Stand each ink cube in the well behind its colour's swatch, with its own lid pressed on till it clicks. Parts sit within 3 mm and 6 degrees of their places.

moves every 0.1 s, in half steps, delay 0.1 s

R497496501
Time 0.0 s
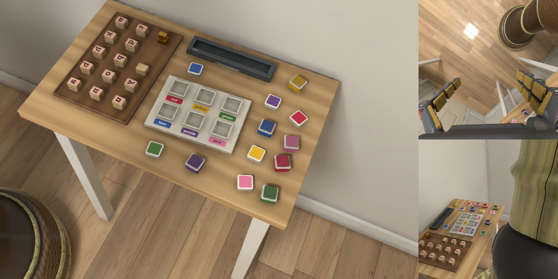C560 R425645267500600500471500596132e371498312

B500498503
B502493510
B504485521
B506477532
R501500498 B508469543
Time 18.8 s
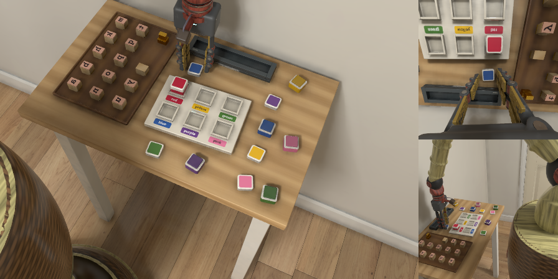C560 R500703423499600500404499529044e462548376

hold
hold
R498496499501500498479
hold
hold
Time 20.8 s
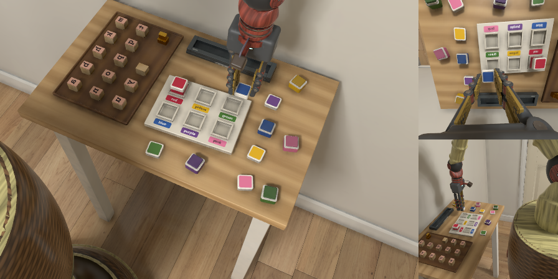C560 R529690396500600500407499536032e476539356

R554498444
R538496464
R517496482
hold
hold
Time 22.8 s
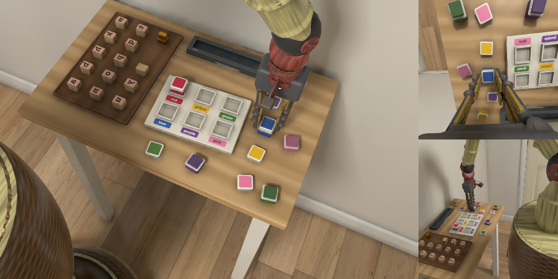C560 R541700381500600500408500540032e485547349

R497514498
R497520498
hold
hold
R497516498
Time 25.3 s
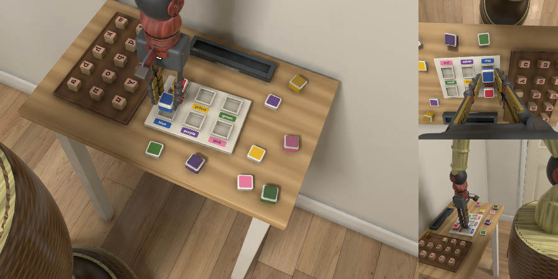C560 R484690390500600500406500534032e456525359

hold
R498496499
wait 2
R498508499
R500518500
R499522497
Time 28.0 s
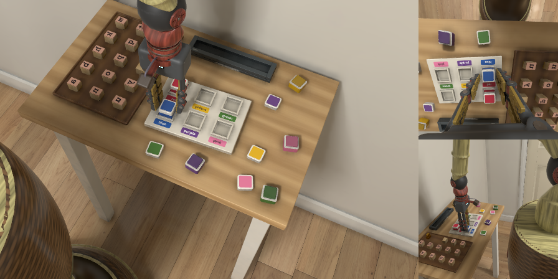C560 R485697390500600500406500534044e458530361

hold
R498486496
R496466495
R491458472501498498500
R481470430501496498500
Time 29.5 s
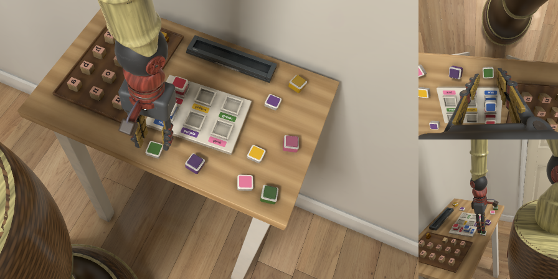C560 R478697366500600500404500529044e460526350

hold
R498510499500498500500
R498522499
R497528498
R498524499501500498491
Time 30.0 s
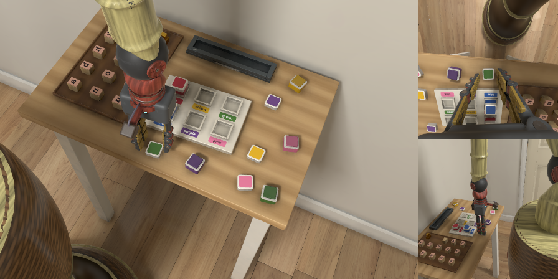C560 R478700366499600500404500529044e461528351

R497518498
R498510499
hold
hold
R497498498
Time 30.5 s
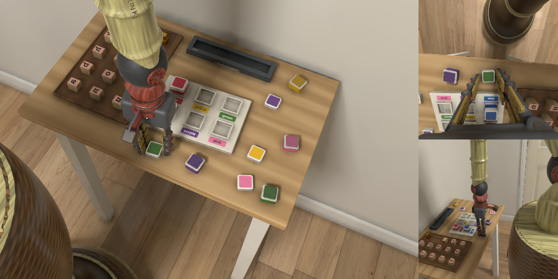C560 R478704366500600500404500529035e463532352

R497498498500500500485
hold
hold
hold
hold
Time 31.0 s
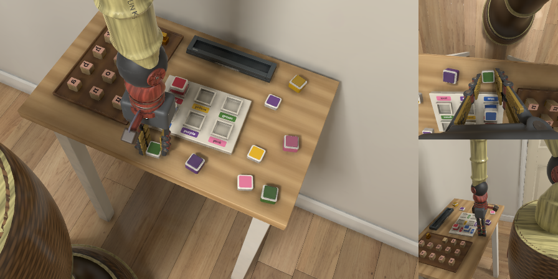C560 R478704366500600500404500529032e463532353

hold
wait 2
R498474499
R502450497
R524430491500498500500
R547430479
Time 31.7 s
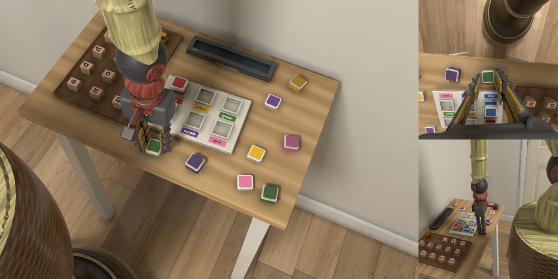C560 R479698366500600500404500528032e460526349

R579452473500496500500
R596478464
R605496460497496501500
R608498459498496499500
R606498458
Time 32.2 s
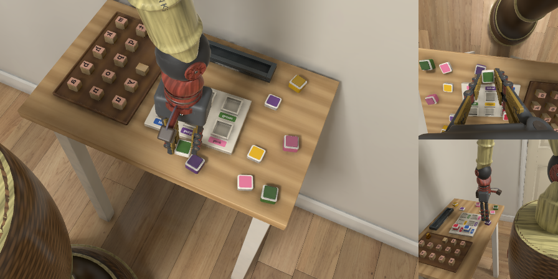C560 R497690359499600500403499526032e467523340

R603496459499498497500
R603496459499496497500
R603496459
R600498461499496497500
R590496465
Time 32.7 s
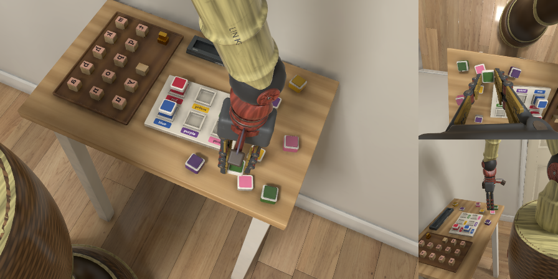C560 R527690348499600500403499523032e481530329

R567498473
R545496483
R520496491
R507496497500498500500
hold
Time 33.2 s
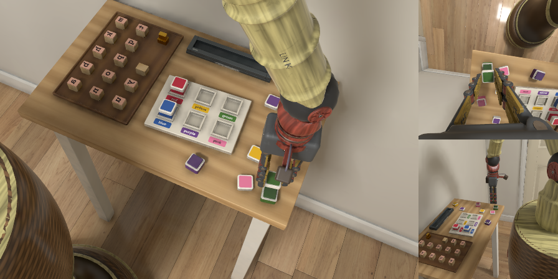C560 R540691343500600500402500522032e485533326

hold
hold
R496506491501502498500
R496516484501504498500
R494524483
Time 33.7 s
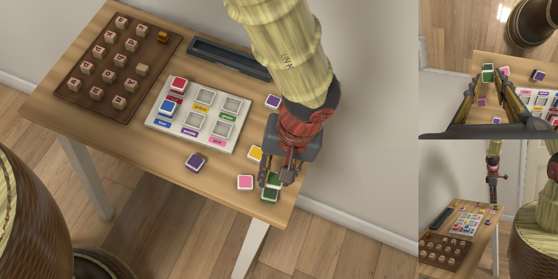C560 R541691342500600500402500521032e486534325

R497524489
R496522495
R497518498
R497514501
R498512499
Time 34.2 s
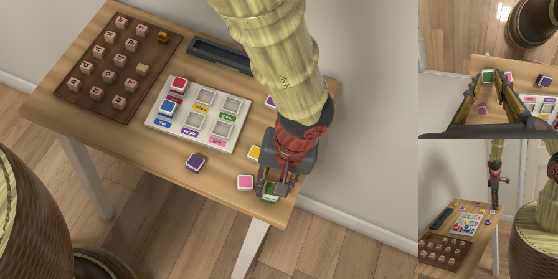C560 R540698340500600500403500522032e488539325

R497512498
R497514498
R497514498
R497518498
hold
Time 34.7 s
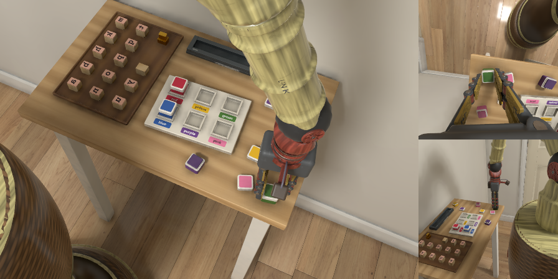C560 R540700340500600500403500522032e489540325

Re516516507
hold
hold
hold
R496496500
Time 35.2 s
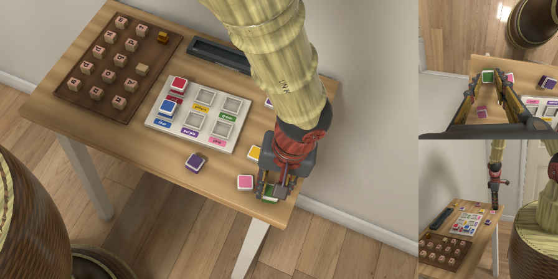C560 R540700340500600500403500522032e490541325

R495474501
R491440511500502500500
R487412525500504500500
R476426553500506500500
R466460580499506502500
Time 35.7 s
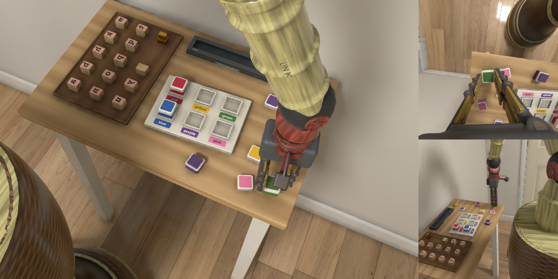C560 R540691343500600500403500524032e485533326

R462488599499506502500
R466494605500504500500
R463498601502504501500
R462496599502506501500
R461496598503506499500
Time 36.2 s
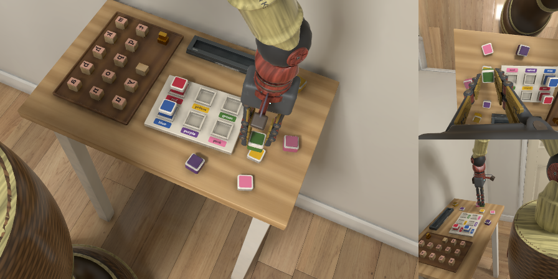C560 R531687369500600499404500529032e478530342

R462496599503506499500
R465500593
R470504582502504501500
R478512557502504501500
R486516531
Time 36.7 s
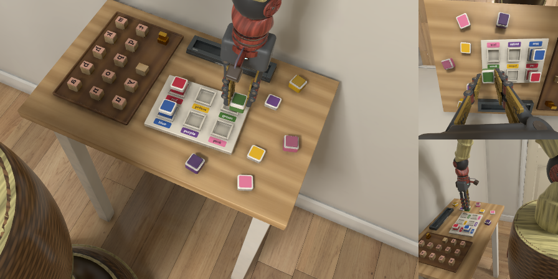C560 R523687390500600499405500532032e473533353

R493512512
hold
hold
hold
hold
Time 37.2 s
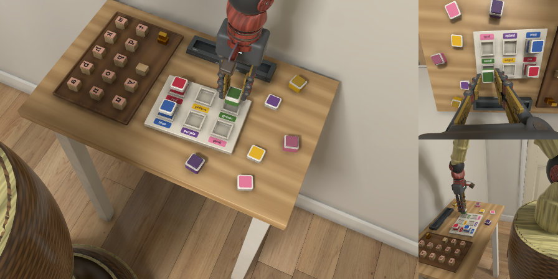C560 R522690395500600500406500534032e473536356

R498508499
R498518499
R497522498
R498516499
R497512498
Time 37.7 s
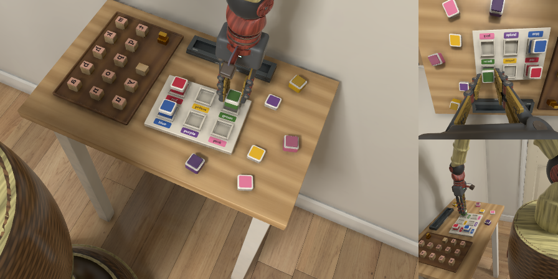C560 R522694395500600500406500534032e474539357

R497508498
R497506498
R498506499
hold
hold
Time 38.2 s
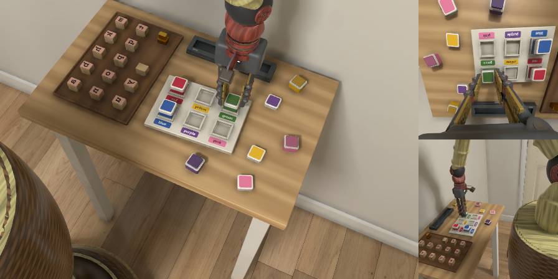C560 R521697395500600500406500534032e475541358

R498500499500502500512
hold
hold
hold
hold
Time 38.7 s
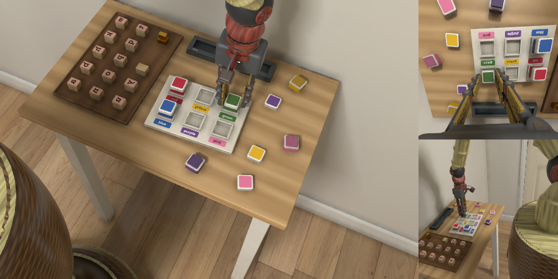C560 R522697395499600500406499534043e475541358

R497494498
R497490498
R500474500
R511458502
R549462511501504498500
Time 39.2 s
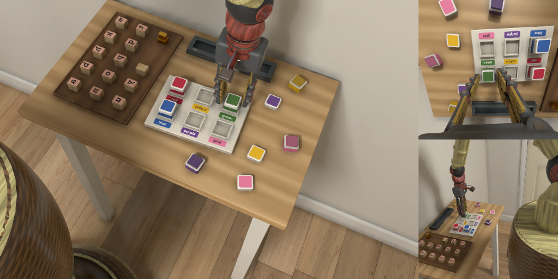C560 R522693395500600500406500534044e474538357

R587482519500510500500
R607504524500512500500
R601514522500512500500
R566522514498510499500
R532524505499506497500
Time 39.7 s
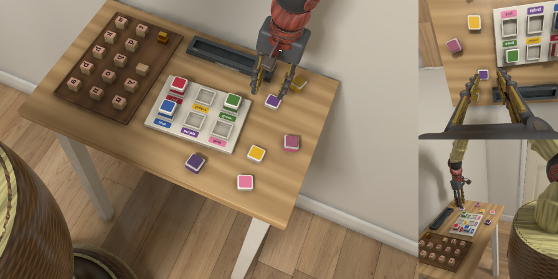C560 R545694400499600500410499543044e484550357

R507516500
R500504500
hold
hold
hold
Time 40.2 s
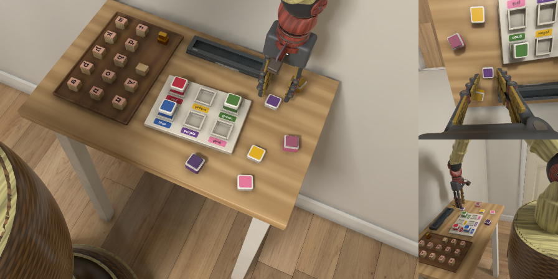C560 R546697400500600500410500543044e485553357

hold
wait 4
R497494498
hold
hold
hold
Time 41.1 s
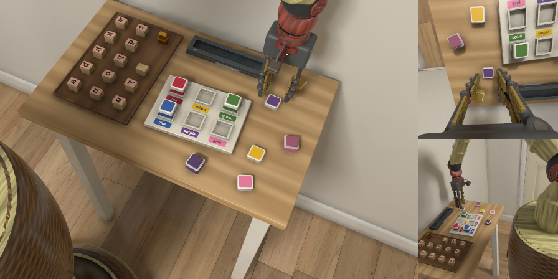C560 R546697400500600500410500543044e484553357

R497510498
R497522498
R497530498
R498524499500500500491
R498518499
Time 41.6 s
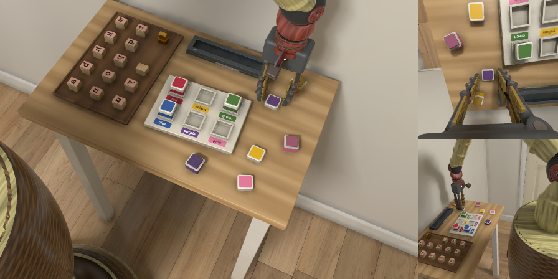C560 R546702400500600499410500543044e485556358

R498508499
hold
hold
hold
R497498498500500500484
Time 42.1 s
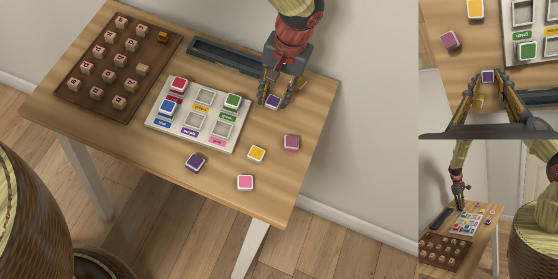C560 R546704400500600499410500543035e486558358

hold
hold
hold
hold
hold
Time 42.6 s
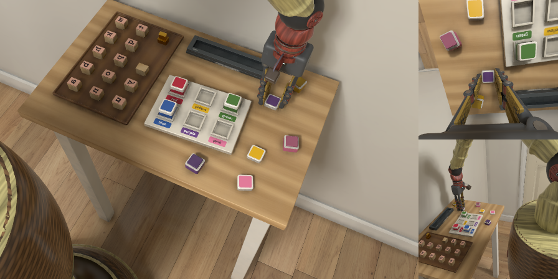C560 R546704400500600499410500543032e486559358

R498472499
R493446496
R477424480501502498500
R451426457500504500500
R428450434500506500500
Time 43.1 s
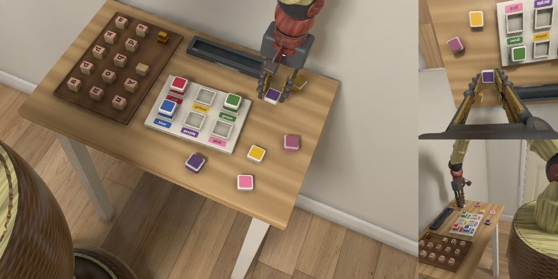C560 R542693396501600500410501545032e482545355

R416476422499506502500
R409496418499506502500
R412498420499506502500
R411498419499506502500
R409496418499506502500
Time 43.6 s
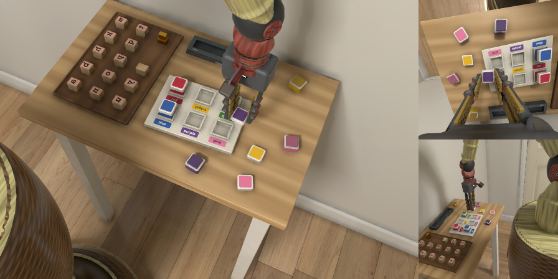C560 R522690378501600500413500549032e475533348

R412496420499506502500
R420496427499506502500
R438498444
R459496464
R479498481499502502500
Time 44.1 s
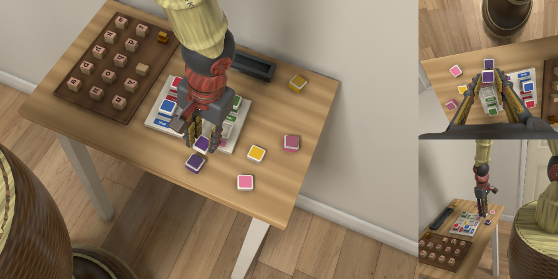C560 R504690361500600500415500553032e469524341

R491496492
hold
R497496498
hold
hold
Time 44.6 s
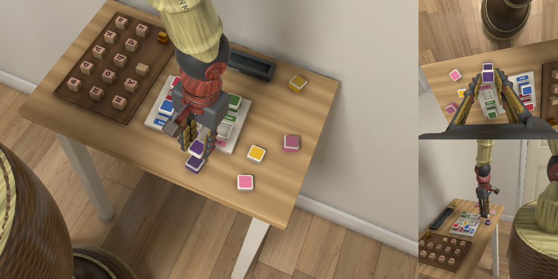C560 R502690360499600500415499553032e469524340

hold
R494506494
R491518488
R489526487
R493526491501500498500
R496522495
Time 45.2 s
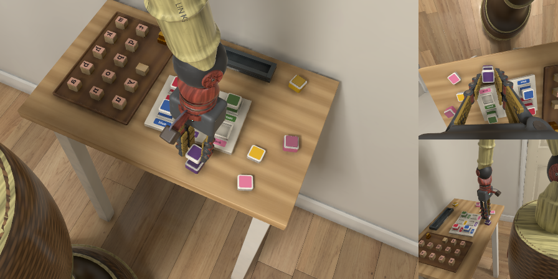C560 R501694358499600500415499553032e471527340

R497518498
R498514499
R497512498
R497512498
R498512499
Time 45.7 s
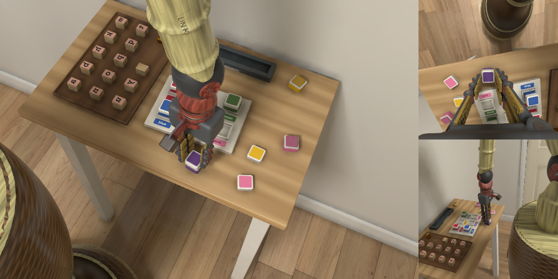C560 R500699358500600500415500553032e473531341

R498512499
R498514499
R498516499
hold
hold
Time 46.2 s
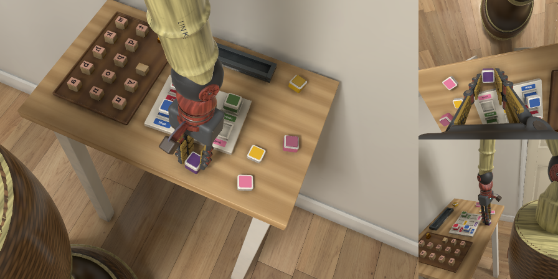C560 R500700358500600500415500553032e473532341

R498492499
R497468501501498498500
R499436513501492498500
R496416530500486500500
R494432561499482502500
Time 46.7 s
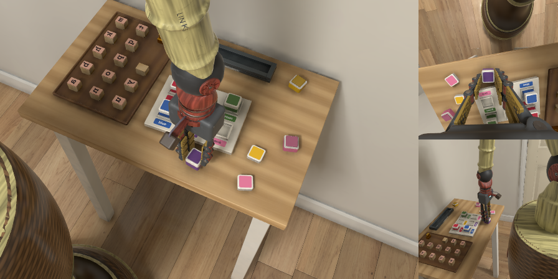C560 R501695359500600500414500552032e470527340

R492464588499482502500
R495492602500482500500
R498504594500482500500
R497512563502486501500
R497514533503490499500
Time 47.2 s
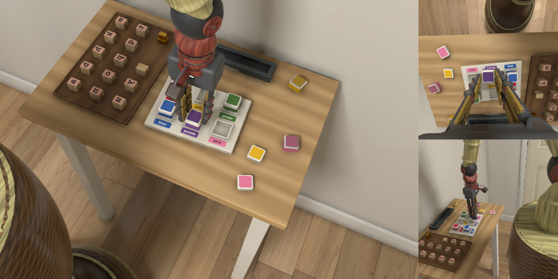C560 R500687379500600499407501538032e464524350

R494510510503496499500
R496502502
hold
hold
R499498502
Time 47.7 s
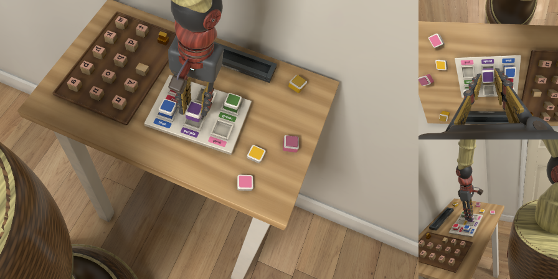C560 R500690384500600500406500534032e464527353

hold
hold
hold
R497506498
R497518498500498500500
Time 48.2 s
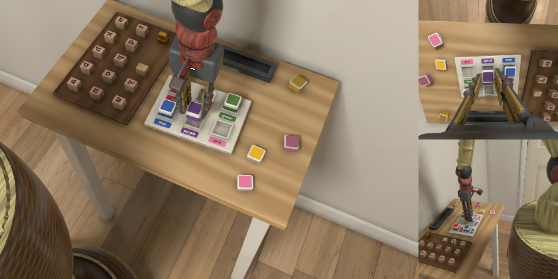C560 R500690384500600500406500534032e464527353

R497522498
R498518499
R498512499
R498508499
R498506499
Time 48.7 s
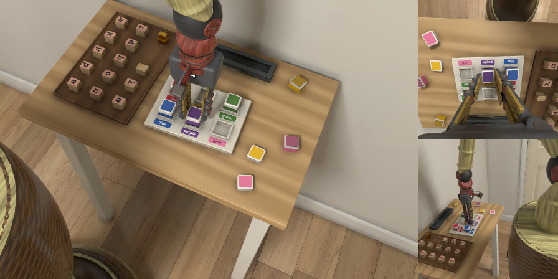C560 R500695384500600500406500533032e466531355

R498506499
hold
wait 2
R498498499500500500512
hold
hold
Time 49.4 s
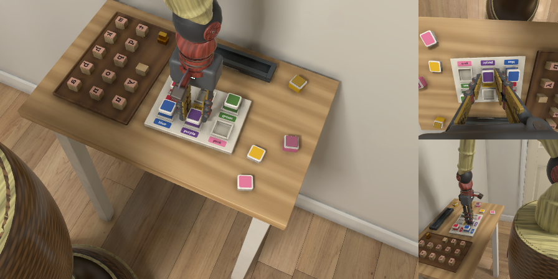C560 R500697384500600500406500533032e466532355

hold
hold
hold
R497492498
R497474498
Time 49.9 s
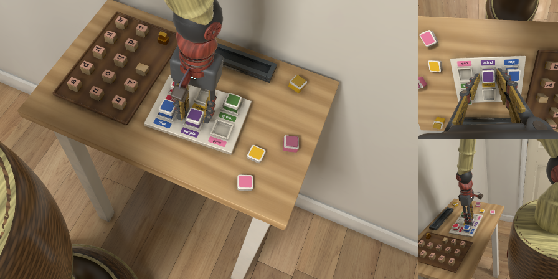C560 R500697384500600500406500533044e466532355

R502458492501498498500
R527464462501492498500
R549482429500484500500
R564496408499480502500
R569498408500480500500
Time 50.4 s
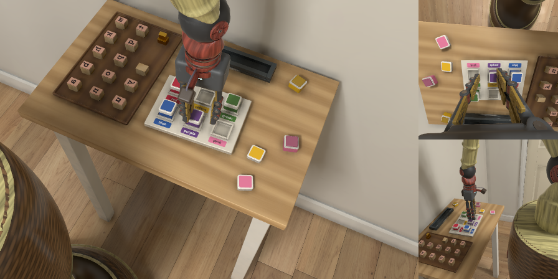C560 R505691377500600500404500528044e468528349

R569498408500480500500
R565498411498478499500
R560504415498478499500
R552512424498480499500
R535522449498484499500
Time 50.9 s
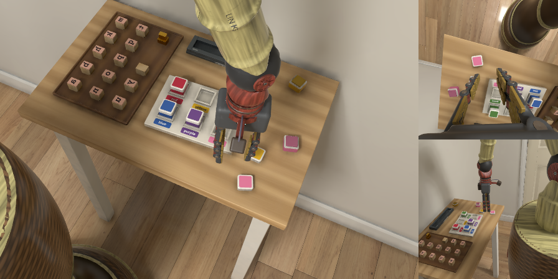C560 R523692352499600501400499508044e480530332

R518526474499490497500
R505520491
hold
hold
hold
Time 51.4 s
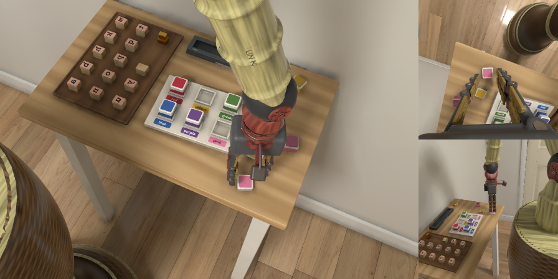C560 R527697347500600500400500502044e483534330

hold
hold
hold
hold
R498498499500498500500
R500498500
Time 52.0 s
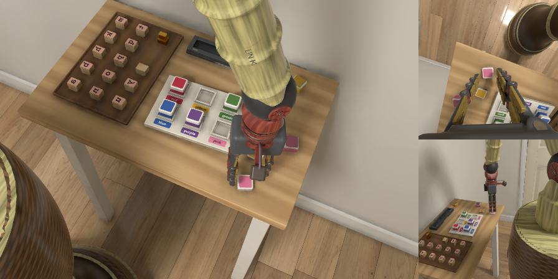C560 R527697347500600500400500502044e483534330

R500498500500500500500
hold
hold
R497508498
R498520499
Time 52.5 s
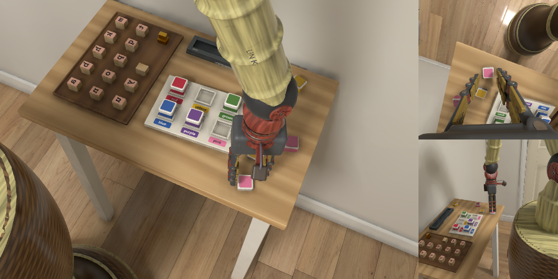C560 R528698347500600500400500502044e483535330

R498528499
R498526499500500500491
R497518498
R497510498
hold
